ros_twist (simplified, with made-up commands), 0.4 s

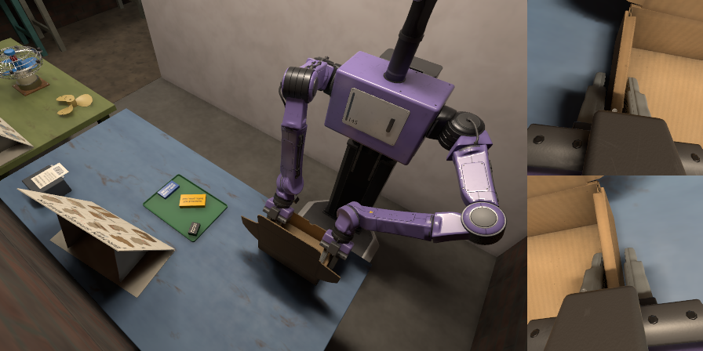R 524 -114 31, 56 3 -83, 6 -100 0, 24. L 510 113 31, 56 3 -83, 5 -100 0, 24. Base. Camera 983 194 1017, -51 -38 -77, -62 79 2

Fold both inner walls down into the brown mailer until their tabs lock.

right_twist: {linear: {x: -0.038, y: -0.012, z: 0.195}, angular: {x: -0.01, y: 0.13, z: -0.02}}
right_gripper: {position: 0.027}
left_twist: {linear: {x: -0.036, y: 0.005, z: 0.199}, angular: {x: 0.00, y: 0.14, z: -0.01}}
left_gripper: {position: 0.027}
cmd_vel: {linear: {x: 0.000, y: 0.000}, angular: {z: 0.000}}
